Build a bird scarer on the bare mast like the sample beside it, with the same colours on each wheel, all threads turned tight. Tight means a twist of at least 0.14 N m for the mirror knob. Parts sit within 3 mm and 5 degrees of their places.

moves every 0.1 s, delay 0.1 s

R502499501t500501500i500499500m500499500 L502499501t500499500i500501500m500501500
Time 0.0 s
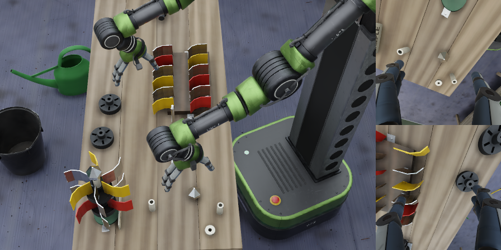C555 R454849547500600500409500459126t500425646i512574647m488574647e512763573 L499849446500600500591500541126t500575645i512426647m488426647e558763472

R500498500499501500500t500509500i500491500m500491500 L502500500501499501500t500491500i500509500m500509500
R497497498497502501500t500512500i500488500m500488500 L503501498502498504500t500488500i500512500m500512500
R492496495495504502500t500511500i500489500m500489500 L505504496505496508500t500489500i500511500m500511500
R488495493492507504500t500510499i500490499m500490499 L508507494508494512500t500489500i500511500m500511500
R486493492489509504500t500511500i500489500m500489500 L510509492510492515500t500489500i500511500m500511500
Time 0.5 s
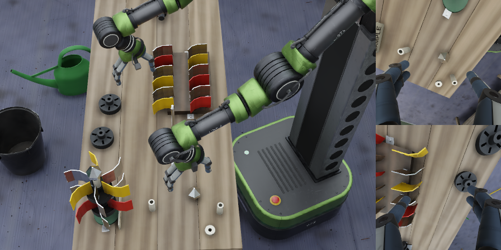C555 R453849546500600498408499460112t500435646i512564647m488564647e512762573 L499849446498600501591501542112t500566646i512436647m488436647e560764472

R485492492487510505500t500511500i500489500m500489500 L511509491511491517500t500489500i500511500m500511500
R486492492487511505500t500512500i500488500m500488500 L512507492512490518500t500489500i500511500m500511500
R488492493486511505500t500511500i500489500m500489500 L512505493512490519500t500489500i500511500m500511500
R489491494486511505500t500511500i500489500m500489500 L512503494512490519500t500489500i500511500m500511500
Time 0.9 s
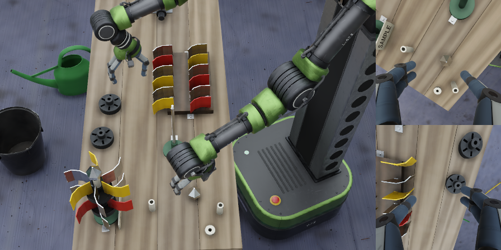C555 R448847543494599485405490472083t500449646i512549647m488549647e512763576 L502853443479597513585512552084t500551646i512450647m488450647e570771470

R491491496486511505500t500511500i500488500m500488500 L512501495512490518500t500489500i500511500m500511500
R493489496486511506500t500512500i500488500m500488500 L513499497512490518500t500489500i500512500m500512500
R494489497486511506500t500504500i500498500m500498500 L513498498512490518500t500488500i500512500m500512500
R495487497486511506500t500509498i500493499m500493499 L514496499512490519500t500496499i500503499m500503499
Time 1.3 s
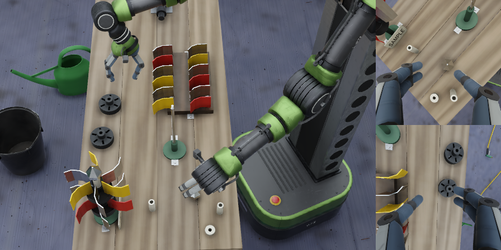C555 R444844541485595472403481486056t500463646i512536647m488536647e515768581 L505853441458588522575520563058t500538646i512463647m488463647e581777470

R495486497486511505500t500504500i500495500m500495500 L514494499512490519500t500486497i500511498m500511498
R495485497487511505500t500509498i500493499m500493499 L515493500512490519500t500496499i500503499m500503499
R495484496487511505500t500519495i500485497m500485497 L514491501512490518500t500487497i500510498m500510498
R495485497489509504500t500505499i500496499m500496499 L515490502512490518500t500501501i500500501m500500501
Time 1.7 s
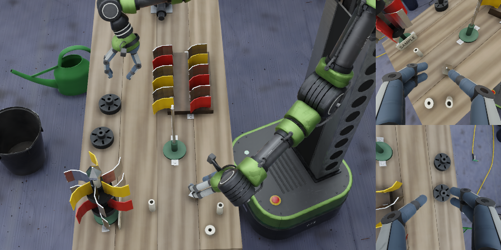C555 R442840539477589461403475500045t500469645i512531647m488531647e521773585 L508852441440575527564525573039t500528644i512471646m488471646e591782472

R497488498491507503500t500495502i500502501m500502501 L515489503512491518500t500504501i500499501m500499501
R498492499494504502500 L515488504512491518500
L514488504512491518500
R500498500 L513488504510492516500i500499500m500499500
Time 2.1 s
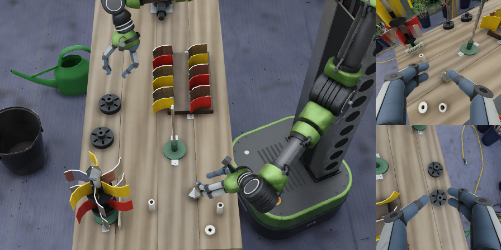C555 R440836538468583454405471513037t500472645i512527646m488527646e524775588 L513848442422555529549525584037t500528645i512473646m488473646e599785475

Ri500501500m500501500 L510491503508493513500
L507493502
L504496502503498504500
L502498501501499502500
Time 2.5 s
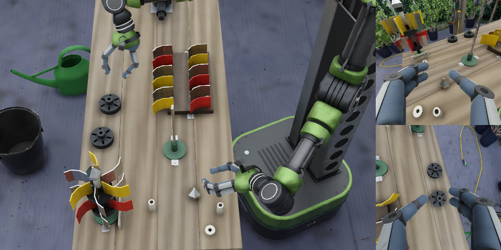C555 R440835538468582453405471514041t500470646i512529647m488529647e525776588 L516845442412540527538524590039t500529645i512473646m488473646e604786478

hold
hold
hold
hold
L501499501
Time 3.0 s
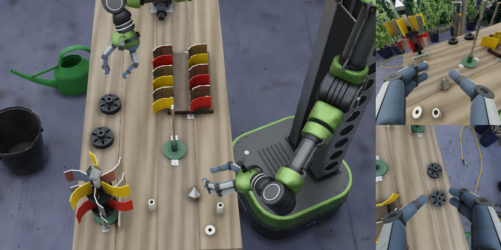C555 R439835538468582453405471514042t500470646i512529647m488529647e525776588 L516844443411538526537523590039t500529645i512472646m488472646e604787479

R502498501 L502499502
hold
hold
R501499501
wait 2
B501501500
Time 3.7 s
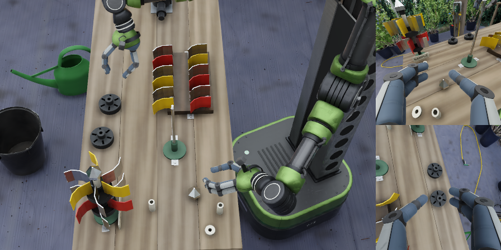C555 R440835538468582453405471514042t500470646i512529647m488529647e525776588 L516844443411538526537523590039t500529645i512472646m488472646e604787479

B504510500
B510524500
B516538500
B519544500
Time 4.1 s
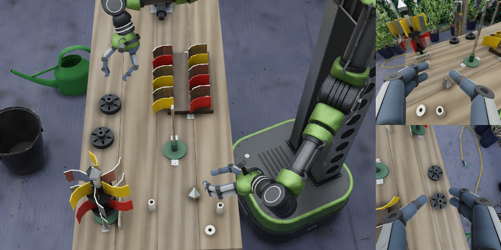C555 R440835533468582452405471515042t500470646i512529647m488529647e525776583 L516843438411538526537524590039t500529645i512472646m488472646e605787474

B518543500
B515534500
B508519500
hold
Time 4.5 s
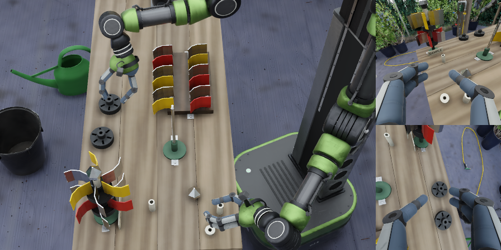C555 R440835510468583454405471514042t500470646i512529647m488529647e525776564 L517846415411538527537522590039t500529645i512472646m488472646e605787455

hold
hold
hold
hold
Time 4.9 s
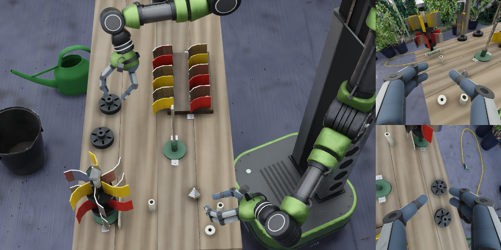C555 R440835515468582452405471515042t500470646i512529647m488529647e526776563 L517843420411538526537524590039t500529645i512472646m488472646e605787455

hold
hold
hold
hold
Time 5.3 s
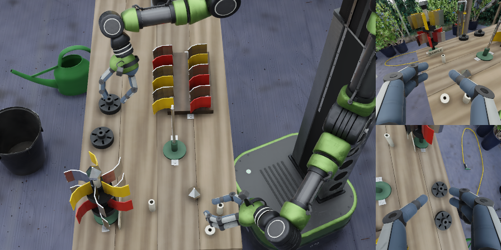C555 R440835512468582453405471514042t500470646i512529647m488529647e525776563 L517845417411538526537523590039t500529645i512472646m488472646e605787454

hold
hold
hold
hold
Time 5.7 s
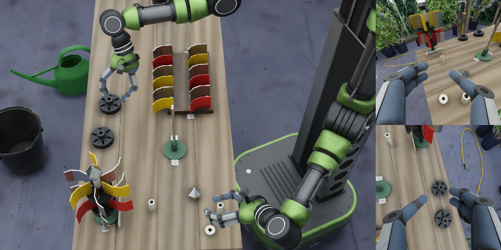C555 R440835513468582453405471514042t500470646i512529647m488529647e525776563 L517844418411538526537523590039t500529645i512472646m488472646e605787454

hold
hold
L501497501
L500497501
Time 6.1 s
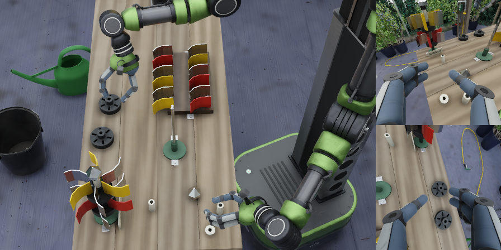C555 R440835513468582453405471514042t500470646i512529647m488529647e525776563 L517844418411538526537523590039t500529645i512472646m488472646e605787454

L499497501
L498497500
hold
hold
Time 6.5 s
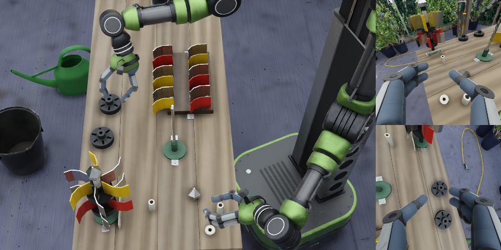C555 R440835513468582453405471514042t500470646i512529647m488529647e525776563 L516844418411538526537523590039t500529645i512472646m488472646e605787454

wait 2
R501501501 L501500501
R501506501e498506500 L501506501e499506499
R501514501e498514500 L501514501e499514499
R501522501e499522500 L501522501e499522498
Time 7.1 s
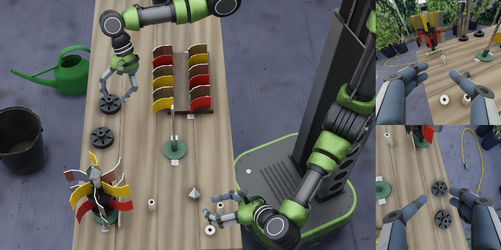C555 R440836513468582453405471514042t500470646i512529647m488529647e525776563 L516844418411538526537523590039t500529645i512472646m488472646e605787454

R501530501e498525499 L500529501e498525497
R501531500e498526499 L500531500e498526497
R501531500e498526499 L501531500e498527497
R501528500e498527499 L501529500e498527498
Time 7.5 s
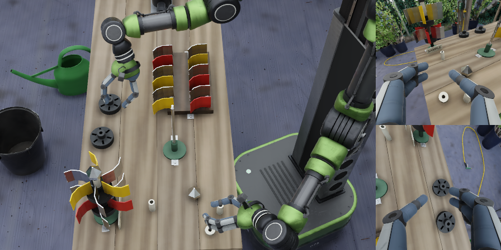C555 R440844513468582453405471514042t500470646i512529647m488529647e525784563 L516853418411538526537523590039t500529645i512472646m488472646e604794453

R501527501e498527500 L501527501e499528499
R501527501e498527500 L501527501e499528499
R501526501e499527500 L501526501e499528499
R501527501e498527499 L501527501e499527499
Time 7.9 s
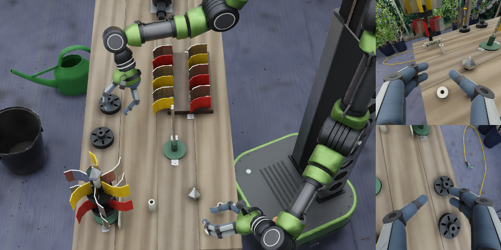C555 R440854513468582453405471514042t500470646i512529647m488529647e525793563 L516862418411538526537523590039t500529645i512472646m488472646e604804453

R501526501e499527499 L501526500e499527499
R501525500e499527499 L501525500e499527499
R501521500e499527500 L501521500e500528501
R501514500e499521500 L501514501e500522501
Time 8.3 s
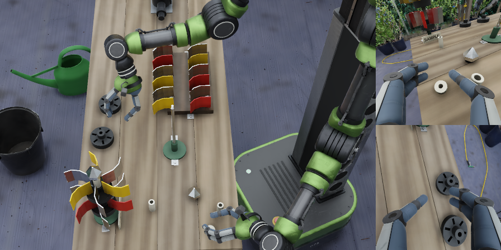C555 R440862513468582453405471514042t500470646i512529647m488529647e525802563 L516870418411538526537523590039t500529645i512472646m488472646e604813453

hold
hold
hold
R501500501
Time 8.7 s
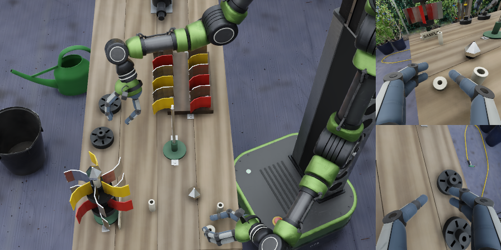C555 R440866513468582453405471514042t500470646i512529647m488529647e525807563 L516875418411538526537523590039t500529645i512472646m488472646e605818454

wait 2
L500501500
L501503501
L501505501
L501506501
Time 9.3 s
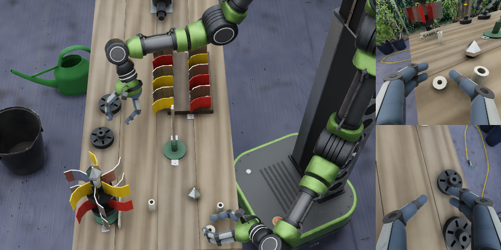C555 R440867513468582453405471514042t500470646i512529647m488529647e525807563 L516875418411538526537523590039t500529645i512472646m488472646e605818454

L501505500
L501505500
L501506500
L501506501500500499500
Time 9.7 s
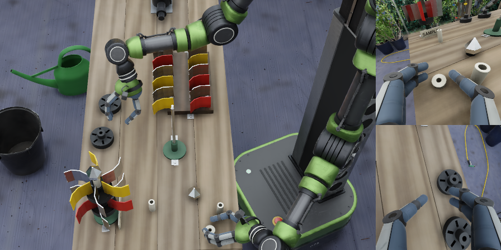C555 R440867513468582453405471514042t500470646i512529647m488529647e525807563 L516877418411538526537523590039t500529645i512472646m488472646e604818453

L501506501
L501506501
L500506500500500500500
L500506500
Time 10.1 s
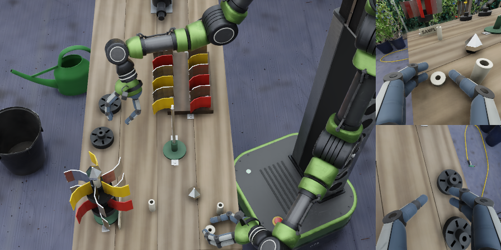C555 R440867513468582453405471514042t500470646i512529647m488529647e525807563 L516880418412539526537523590039t500529645i512472646m488472646e604818452

L501506501
L501506501
L501499501
Lt500501501
